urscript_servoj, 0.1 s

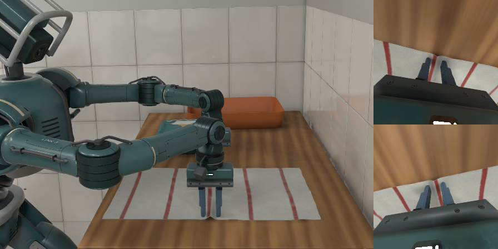R joints 86 28 -86 77 -94 92 -41, 543 -147 14, 0 0 -100, -100 0 0, 26. L joints 84 31 -83 80 84 -93 -42, 539 163 14, 0 0 -100, 100 0 0, 26. Torso joints 256. Base. Camera 588 -1308 564, -8 96 -27, 100 7 -3
servoj([1.5067, 0.4963, -1.5022, 1.3503, -1.6322, 1.5983, -0.7211]) # right
rq_move(195) # right
servoj([1.4667, 0.5426, -1.4406, 1.3894, 1.4693, -1.6295, -0.7299]) # left
rq_move(194) # left
set_torso([0.256])
set_base([0.000, 0.000, 0.0000])

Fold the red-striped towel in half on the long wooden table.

servoj([1.5014, 0.4964, -1.5050, 1.3502, -1.6357, 1.5921, -0.7212]) # right
rq_move(204) # right
servoj([1.4606, 0.5400, -1.4450, 1.3843, 1.4686, -1.6286, -0.7319]) # left
rq_move(205) # left
set_base([0.000, 0.000, 0.0001])
